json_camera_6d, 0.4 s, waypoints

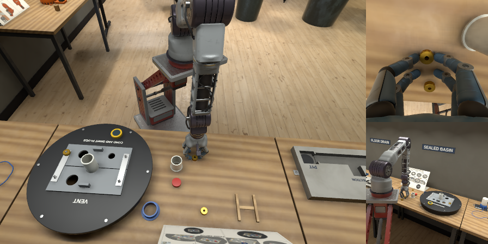R 53 147 963, -3 66 75, -100 4 -8, 26, tips 18 -21 146, 18 21 147, -18 21 146, -18 -22 147. Base. Camera 836, 3 -66 -75
{"arm": {"position": [0.053, 0.147, 0.963], "rotation": [0.083, 0.751, -0.655, -0.996, 0.043, -0.077], "gripper": 0.026, "thumb": [0.018, -0.021, 0.146], "index": [0.018, 0.021, 0.147], "middle": [-0.018, 0.021, 0.146], "ring": [-0.018, -0.022, 0.147]}, "base": [0.000, 0.000, 0.000]}

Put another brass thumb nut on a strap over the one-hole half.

{"arm": {"position": [0.053, 0.147, 0.963], "rotation": [0.083, 0.751, -0.655, -0.996, 0.043, -0.077], "gripper": 0.009, "thumb": [0.018, -0.016, 0.145], "index": [0.018, 0.012, 0.144], "middle": [-0.018, 0.013, 0.144], "ring": [-0.018, -0.013, 0.145]}, "base": [0.000, 0.000, 0.000]}
